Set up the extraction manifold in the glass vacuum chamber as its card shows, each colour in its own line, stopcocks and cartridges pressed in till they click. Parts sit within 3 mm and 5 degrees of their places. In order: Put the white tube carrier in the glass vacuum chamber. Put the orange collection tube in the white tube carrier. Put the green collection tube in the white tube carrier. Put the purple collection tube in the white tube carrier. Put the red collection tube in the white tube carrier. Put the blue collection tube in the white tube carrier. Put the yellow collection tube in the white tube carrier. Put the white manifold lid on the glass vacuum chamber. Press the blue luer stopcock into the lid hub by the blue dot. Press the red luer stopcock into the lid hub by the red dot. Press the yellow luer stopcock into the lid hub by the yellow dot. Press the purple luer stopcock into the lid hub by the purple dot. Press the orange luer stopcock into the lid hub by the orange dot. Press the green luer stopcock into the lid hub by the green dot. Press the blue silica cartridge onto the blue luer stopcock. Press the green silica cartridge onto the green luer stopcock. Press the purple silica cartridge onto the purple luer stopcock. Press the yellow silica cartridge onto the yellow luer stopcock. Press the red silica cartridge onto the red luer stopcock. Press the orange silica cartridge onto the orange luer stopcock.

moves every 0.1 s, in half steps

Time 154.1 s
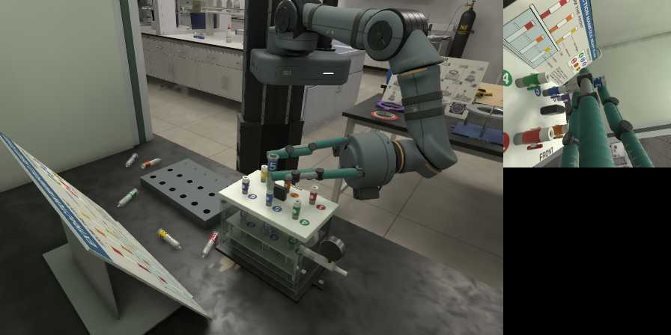C529 R514565369401507485502413450033e570512410

R527494504
R537472505501500496500
R531448508503500490500e508436515
R504436516505498481500e481398523
R468438529506500475500
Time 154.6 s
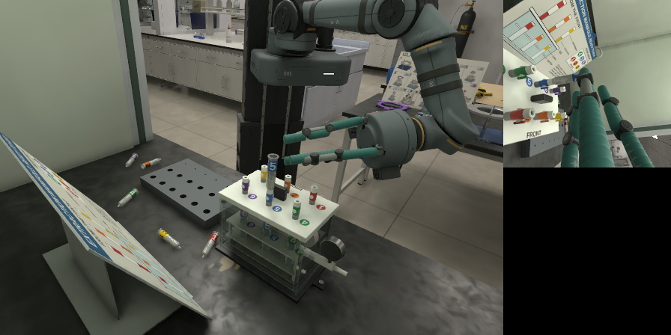C529 R521556371402515484496414448034e572498413

R433460540506502471500
R414488545506502471500
R404502548506502471500
R404502548506502469500
R404500550506502469500
